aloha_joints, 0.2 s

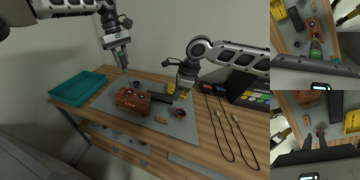R joints 96 48 -88 108 96 -93 -9, 426 -183 1009, 2 4 -100, 94 -35 1, 22. L joints 119 15 -112 61 -46 88 -101, 517 58 1125, -9 -23 -97, -61 78 -13, 29. Torso joints 412. Base. Head 0 40. Camera 125 1 1295, 77 1 -64, 1 -100 0
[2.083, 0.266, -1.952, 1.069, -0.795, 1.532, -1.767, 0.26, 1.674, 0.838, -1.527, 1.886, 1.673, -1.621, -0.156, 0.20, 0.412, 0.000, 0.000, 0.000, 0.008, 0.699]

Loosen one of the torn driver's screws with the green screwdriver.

[2.088, 0.230, -1.933, 1.057, -0.917, 1.587, -2.159, 0.00, 1.660, 0.818, -1.556, 1.879, 1.646, -1.633, -0.147, 0.20, 0.412, 0.000, 0.000, 0.000, 0.008, 0.699]
